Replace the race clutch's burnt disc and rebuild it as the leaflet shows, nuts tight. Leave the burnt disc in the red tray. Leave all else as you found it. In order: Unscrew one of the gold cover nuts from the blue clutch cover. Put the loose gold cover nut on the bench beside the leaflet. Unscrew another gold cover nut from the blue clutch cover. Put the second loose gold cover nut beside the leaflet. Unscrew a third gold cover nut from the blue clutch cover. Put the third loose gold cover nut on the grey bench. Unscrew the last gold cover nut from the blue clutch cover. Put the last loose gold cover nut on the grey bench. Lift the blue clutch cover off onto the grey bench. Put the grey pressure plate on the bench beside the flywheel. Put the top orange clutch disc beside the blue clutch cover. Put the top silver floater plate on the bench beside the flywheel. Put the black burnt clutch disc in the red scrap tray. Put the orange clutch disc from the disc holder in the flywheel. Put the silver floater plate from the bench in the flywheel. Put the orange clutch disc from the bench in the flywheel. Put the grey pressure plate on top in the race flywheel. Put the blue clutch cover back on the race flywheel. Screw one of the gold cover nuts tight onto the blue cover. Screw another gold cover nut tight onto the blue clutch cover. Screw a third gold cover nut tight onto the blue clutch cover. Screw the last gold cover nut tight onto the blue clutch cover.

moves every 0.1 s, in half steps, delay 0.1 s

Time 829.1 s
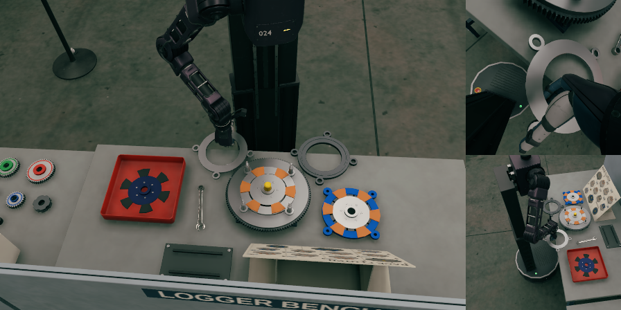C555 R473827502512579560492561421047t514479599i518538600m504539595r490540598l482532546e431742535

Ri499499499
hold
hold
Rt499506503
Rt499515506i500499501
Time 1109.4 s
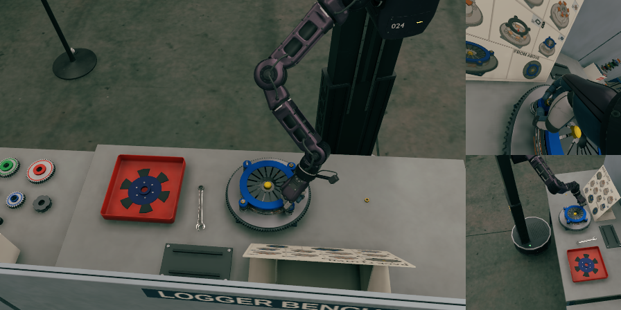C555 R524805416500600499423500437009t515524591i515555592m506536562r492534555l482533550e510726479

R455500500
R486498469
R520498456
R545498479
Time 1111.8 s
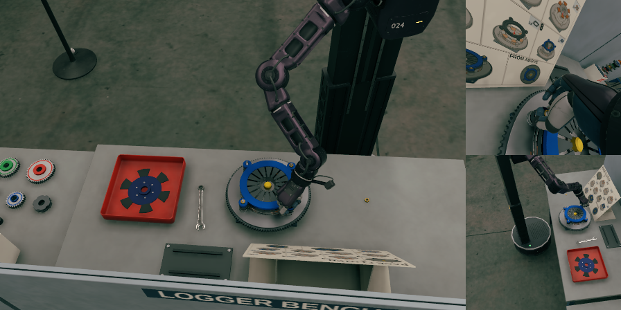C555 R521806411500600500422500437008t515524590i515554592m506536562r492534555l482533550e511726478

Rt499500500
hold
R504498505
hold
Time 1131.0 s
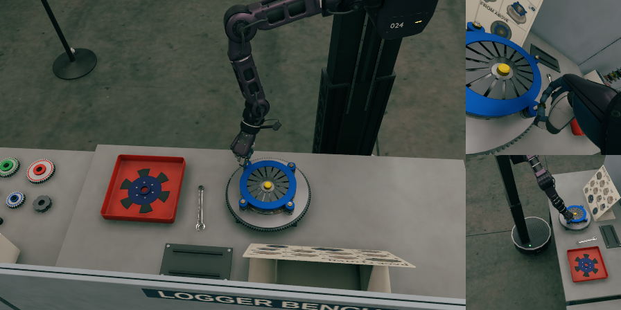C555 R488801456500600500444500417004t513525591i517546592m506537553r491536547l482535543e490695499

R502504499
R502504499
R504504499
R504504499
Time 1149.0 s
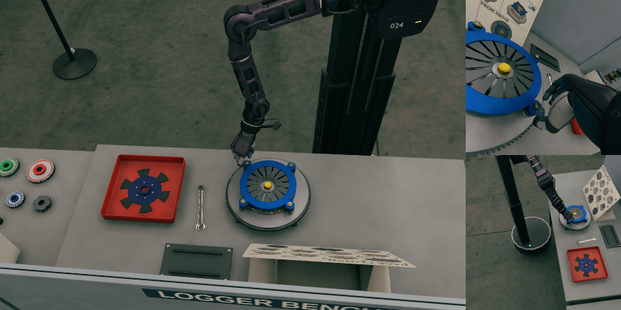C555 R488800456500600500444500417008t514525590i515554591m506537562r491534555l482533550e490693498

hold
hold
R502516499
R502532499
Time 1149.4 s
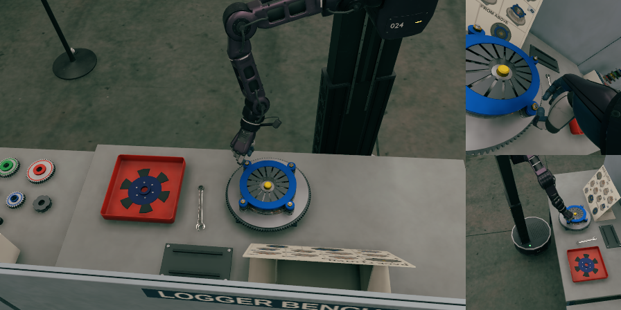C555 R488799456500600500444500417008t514525590i515554591m506537562r491534555l482533550e490693498

R504536499
R506526500
R520514503
R528504507
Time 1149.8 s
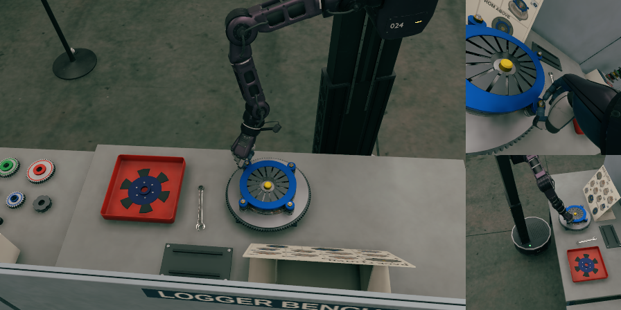C555 R488805456500600500444500417008t514525590i515554591m506537562r491534555l482533550e491699500

R509500518
R478500526
R460500508
R466500483i500494498
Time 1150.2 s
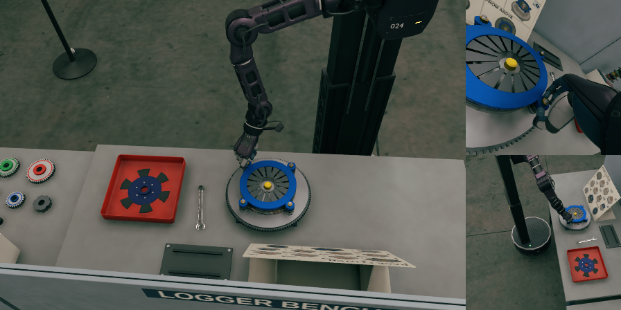C555 R488805458500600500444500417010t514525590i514558592m506537562r491534555l482533550e491699500

R497500463i500497499
R532500465i500499500
R548498491t501500500i500501500
R547498516i500501501
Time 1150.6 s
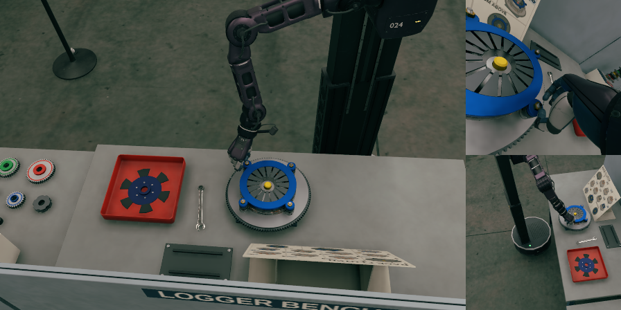C555 R486806455500600500444500417009t509524590i515553591m506537562r491534555l482533550e491701500

R513498534t508500500
R475500535t502500500
R454500509
R450500487t499500500
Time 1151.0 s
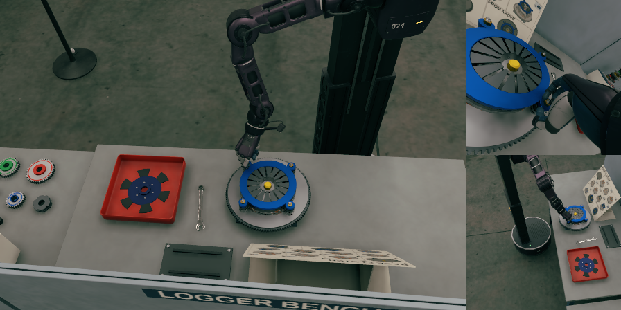C555 R491805457501600499445500416010t515524590i516555592m506537562r491534555l482533550e491700500

R474500476
R524500472
R548498491
R546498515t502502500
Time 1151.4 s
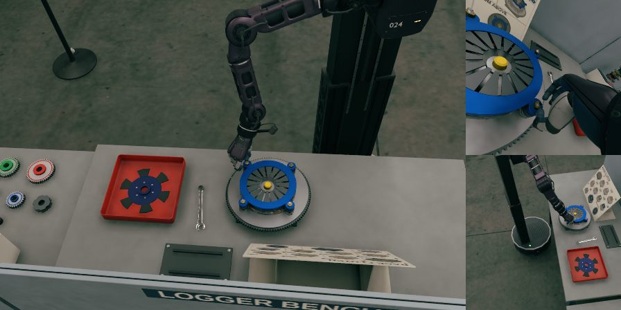C555 R487806455501600500444500417010t513523591i515554592m506537562r491534555l482533550e491701500

R508500533t501502500
R473500536t500501500
R454500509
R450500487
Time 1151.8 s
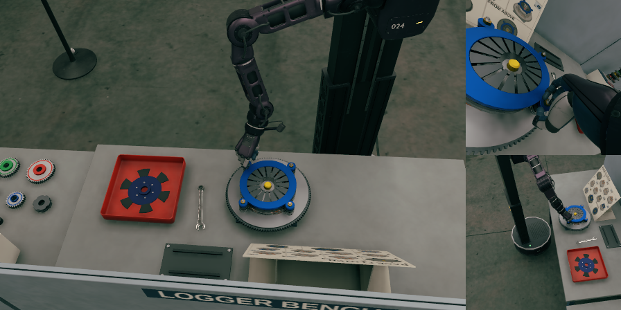C555 R491805457501600499445500416008t515525591i517555592m506537562r491534555l482533550e491700500

R476500475
R524500472
R548498492
R549498516t505501500
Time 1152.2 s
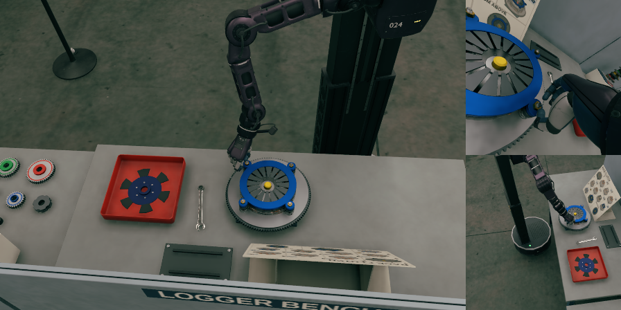C555 R486806455500600500444500417009t509524590i515554592m506537562r491534555l482533550e491701500

R515498533
R477500534
R454500509t499500500
R450502487t499500500i499499499
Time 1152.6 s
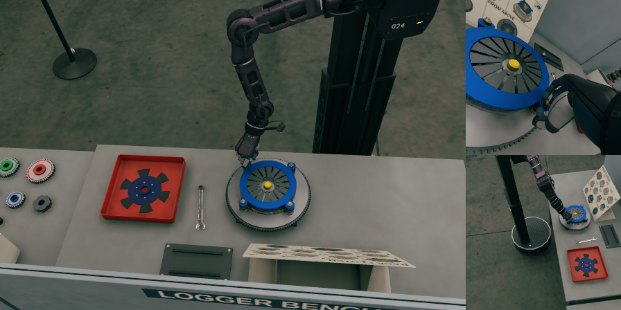C555 R491805457501600500445500416009t515524591i517555592m506537562r491534555l482533550e491700500

R476502475
R525500469i499500500
R550496492
R549498516t505501500
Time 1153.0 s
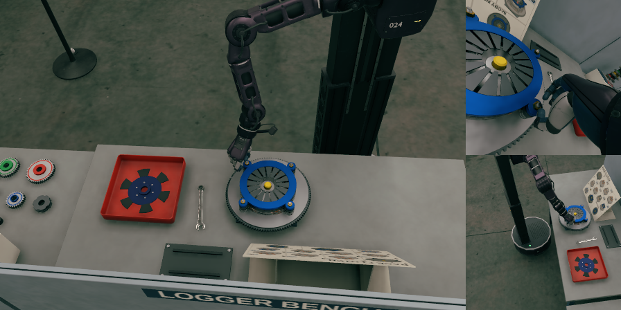C555 R486806455500600500444500417009t510524590i515554591m506537562r491534555l482533550e491701500

R515498533
R474500533t501500500
R454500509
R450500487i499499499
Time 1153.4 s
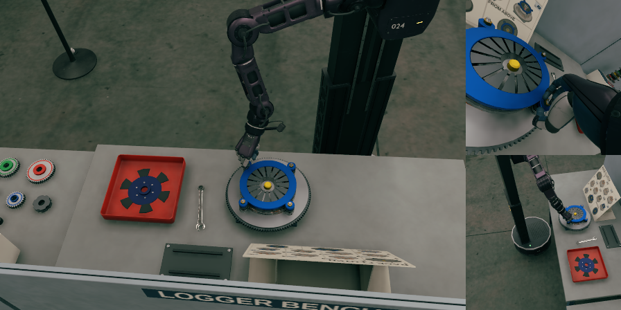C555 R491805457501600500445500416009t515524591i516556592m506537562r491534555l482533550e491700500

R475500477
R525500469
R550498492
R551498515t504501500
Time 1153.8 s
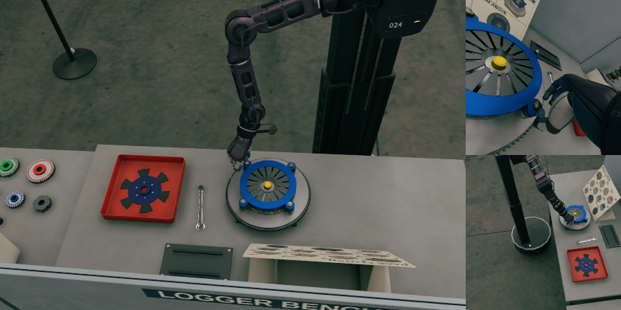C555 R485806455500600500444500417010t511523591i515555591m506537562r491534555l482533550e491701500

R515498533t506501500
R474500533t502501500
R452500509
R450500487t499500500
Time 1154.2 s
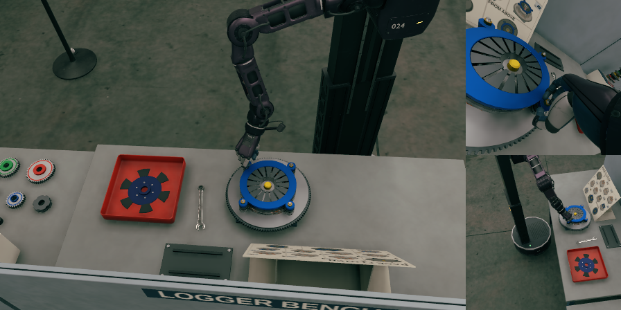C555 R491805457501600500445500416009t515524591i516555591m506537562r491534555l482533550e491700500

R476500477i498500501
R523500470
R533498490
R521498509t504501500
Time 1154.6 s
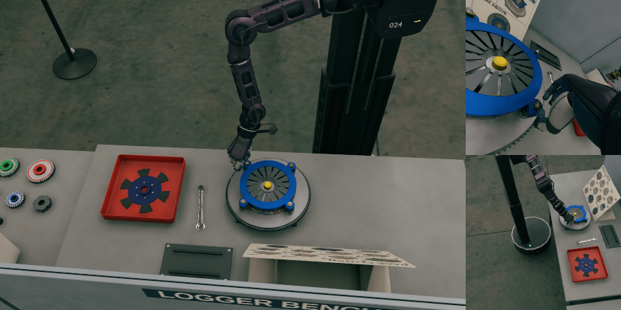C555 R486806455500600500444500417010t511523591i514555592m506537562r491534555l482533550e491701501

R509498514t507501500
hold
Rt501500500
Rt499500500
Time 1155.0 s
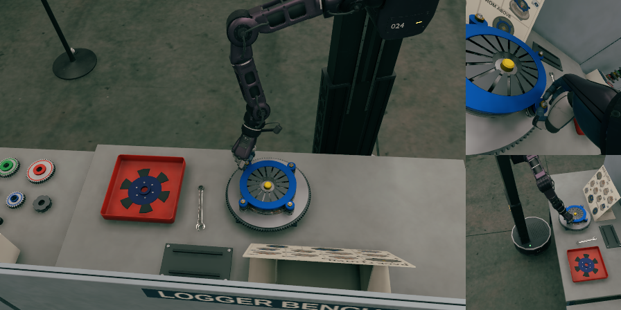C555 R488805456500600500444500417009t516524591i514555592m506537562r491534555l482533550e491700500

hold
hold
R504494499
R502490499
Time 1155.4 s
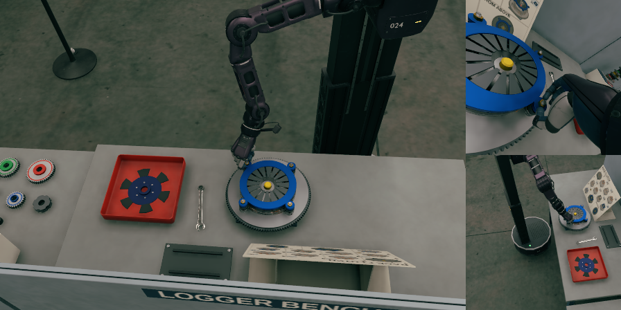C555 R488805456500600500444500417009t515524591i514555592m506537562r491534555l482533550e491700501

R500484500
R503476501
R502468499
R502470499
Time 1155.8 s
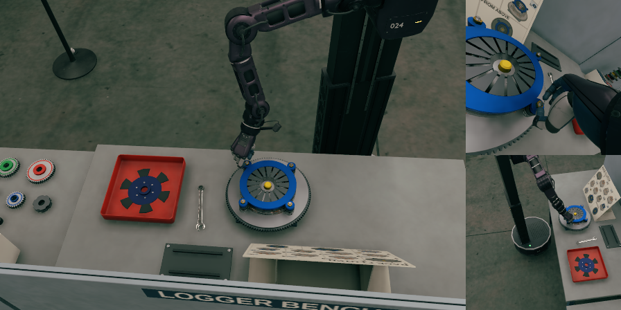C555 R488803456500600500444500417009t514524591i514555592m506537562r491534555l482533550e491697500

R502482499
hold
hold
hold
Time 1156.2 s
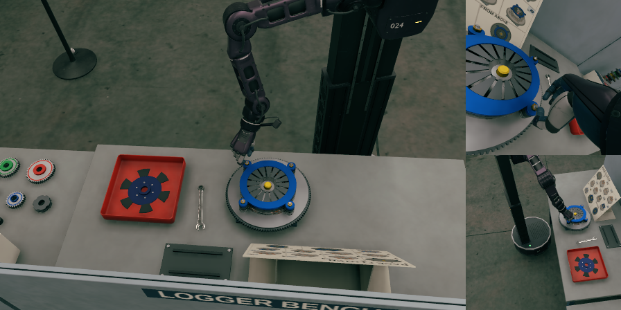C555 R488799456500600500444500417009t514524591i514555592m506537562r491534555l482533550e490693498

R502508499500490500500
R502516499500478500500
R503522497500472500500
R501522497500474500500
R501522497500482500500
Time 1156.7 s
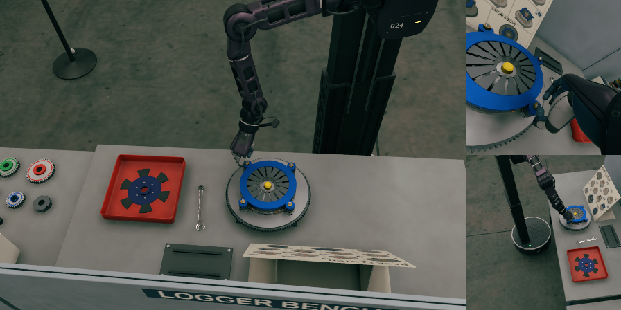C555 R488802456500600500454500411009t514524591i514555592m506537562r491534555l482533550e490695499

R502520499
R504514499
hold
hold
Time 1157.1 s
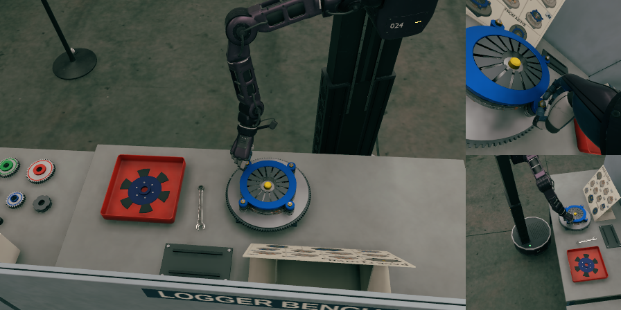C555 R488806456500600500461500408009t514524591i514555592m506537562r491534555l482533550e491699501

hold
Rt500504500i501495500
hold
Ri501495500
Rt500498500i500495500
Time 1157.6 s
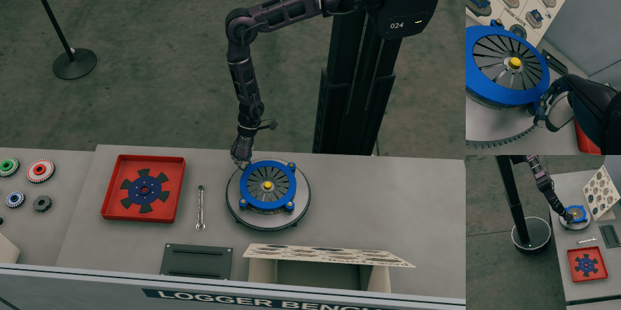C555 R488806456500600500461500408004t514527591i515551592m506537562r491534555l482533550e491700501

Rt501507495i501491495m500500499r500500499l500500499
Rt503518489i504483488m500500497r500500497l500500498
Rt504525482i506478481
Rm500500497l501500498
Rt504526482i506476480m500500497r500500498l501501498
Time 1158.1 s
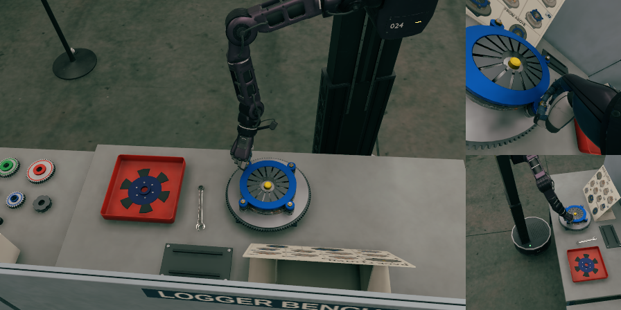C555 R488806455500600500461500408003t515528590i515549592m506537560r491534553l482533548e491700501

Rr500500498
Rm500500497r500500498l500500498
hold
Rm500500498r500500498l500500498
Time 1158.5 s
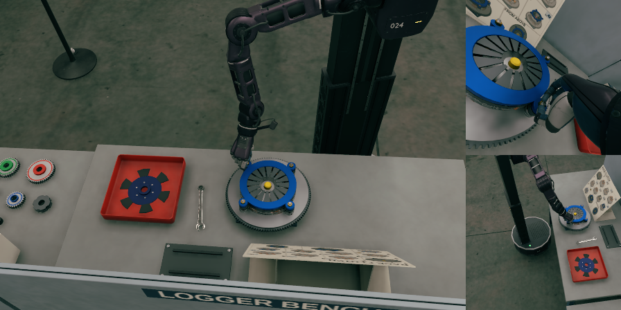C555 R488806456500600500461500408002t515528590i515549592m506537556r492534551l482533546e491699501

Rm500500498r500500498
hold
R503500501500502500500
R503500501500512500500i506476479m500501498r500501499l500501499
R503500501500522500500
R503500501500530500500
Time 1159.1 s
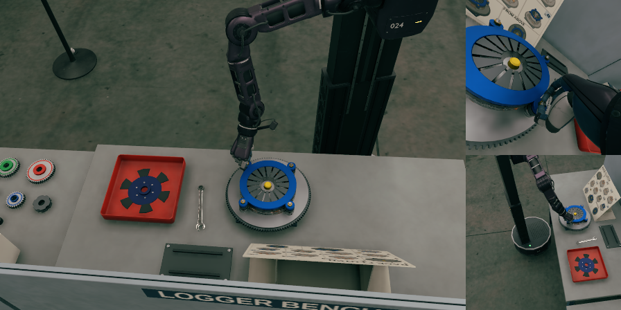C555 R488805456500600500457500410002t514529590i515549592m506538553r492534549l482534544e491700501

R503500501500532500500
R503500501500532500500r500501499l500501499
R501500502500530500500
R501500502500530500500
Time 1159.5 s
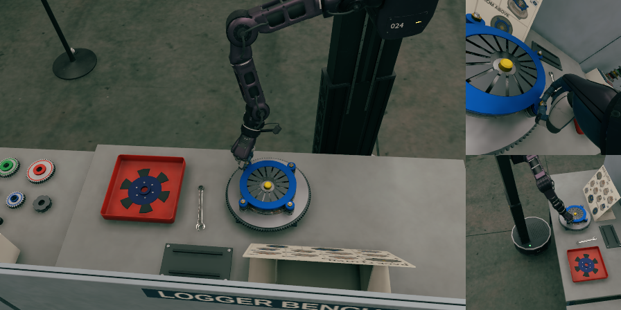C555 R488805456500600500439500421003t513529590i515550592m506538552r492535548l482535543e491701500

R501500502501532502500
R501500502501530502500
R501500502500528500500e504508492
hold
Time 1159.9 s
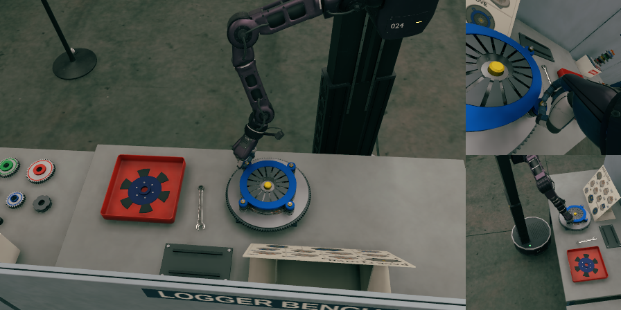C555 R488805456500600500426500432003t512529591i516550592m506538552r492536547l481535543e492702500

R501500502500508500500
hold
hold
Rt506520487i504479484
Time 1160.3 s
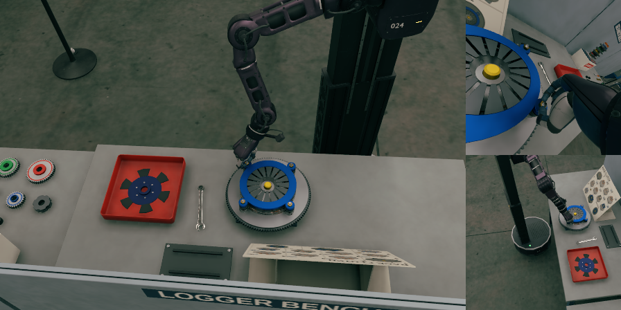C555 R488805456500600500422500438003t511529591i516550592m506538552r492536547l481535543e492703499

Rt502507497i501492496
Rt500499500i500501500
Rt500497500i500503500
Rt500495500i499506500
R501500502t502494500i499507500m500499504r500500501l501498502
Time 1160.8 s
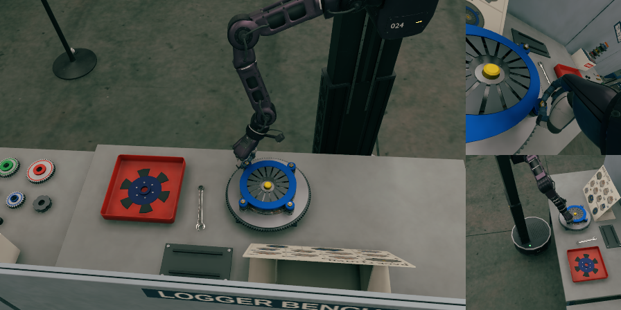C555 R488806456500600500421500438004t511527591i516551592m506538552r492536547l481535543e492703499

Rt502496500i498506500m500498506r500499505l500499502
Rt503499500m500499507r500500504l500498505
Ri499503500m499500506r500499503l500499503
Rt501501500i500499500r500500502
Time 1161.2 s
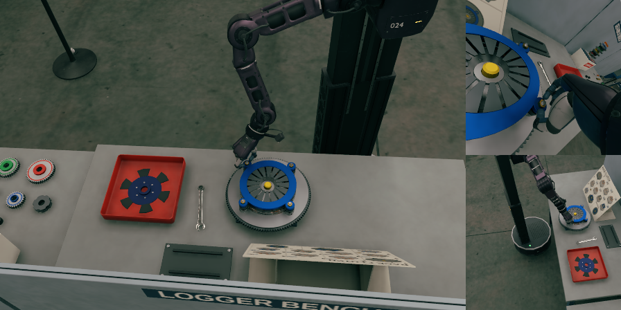C555 R488806456500600500421500438012t514523591i514557592m506536559r492535551l482533546e492703499

Ri500498500m500500503l501499502
R502496499r500500502
R502492499500498500500m500500501
R502486499500490500500r500500502l500500501
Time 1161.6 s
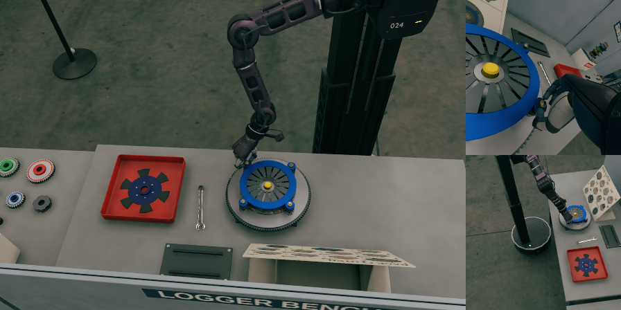C555 R488806456500600500421500438011t514523591i514556592m505536562r492535553l482532548e492703499

R502480499500478500500
R503478501500470500500
R504478500500468500500r500499501l500501501
R505480502500468500500
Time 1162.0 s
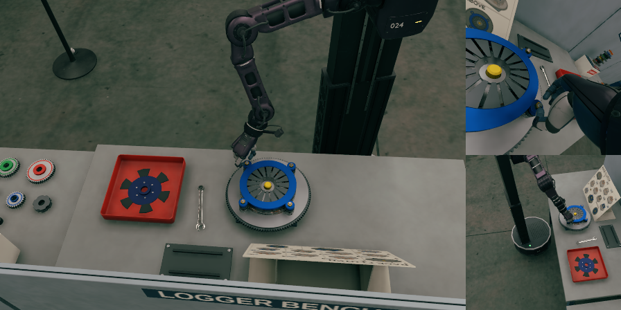C555 R488802456500600500431500427010t514523591i514556592m505536562r492535555l482532549e491697499

R504482500500472500500
R503488501500480500500
R502494499
hold
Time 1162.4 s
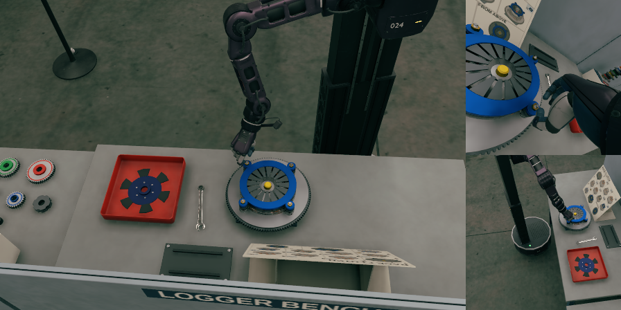C555 R488799456500600500444500417010t514523591i514556592m505536562r492534556l482533550e490693498

hold
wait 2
R501500497
hold
hold
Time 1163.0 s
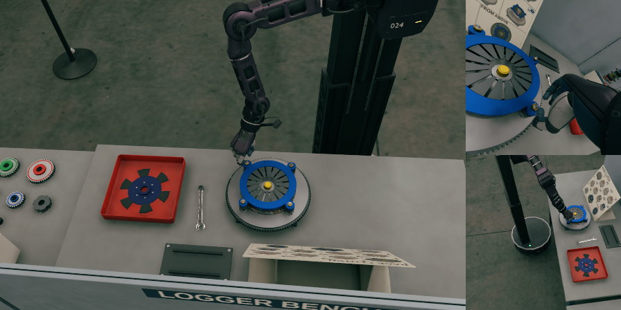C555 R488799456500600500444500417010t514523591i514556592m505536562r492534556l482533550e490693498

R502498499
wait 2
R500466506t499490500i499510499
R496434518
R488426543t499491500
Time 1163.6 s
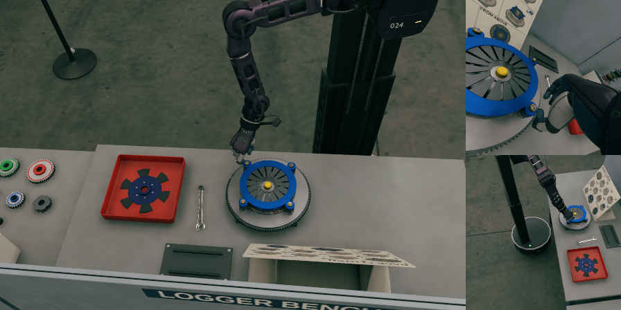C555 R488795457500600500444500417017t514519591i514560592m505536562r492534556l482533550e490691497

R482440565
R479456574
R477468570
R479476563e499476520
